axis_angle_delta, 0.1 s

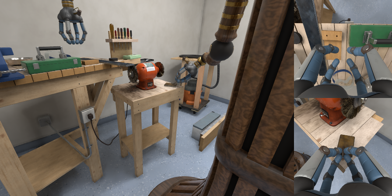R 557 -567 811, 60 44 -67, 3 -85 -53, 15, tips 0 -17 179, 17 0 179, 0 17 179, -17 0 179. L 896 103 1124, 0 0 -100, -80 60 0, 44, tips 0 31 179, 32 0 179, 0 -32 179, -31 0 179. Base. Camera -87 421 1123, 67 -64 -39, -69 -72 -1

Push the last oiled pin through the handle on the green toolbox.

right position: 0.0 0.0 0.1; rotation: 0.72 -0.69 0.12 0.1; gripper: 1.4; index: 0.0 0.0 0.0; middle: 0.0 0.0 0.0; ring: 0.0 0.0 0.0
left position: 0.0 0.0 0.0; rotation: -1.00 0.00 0.01 0.1; gripper: 4.3; thumb: 0.0 0.0 0.0; index: 0.0 0.0 0.0; middle: 0.0 0.0 0.0; ring: 0.0 0.0 0.0
base: 0.0 0.0 0.0
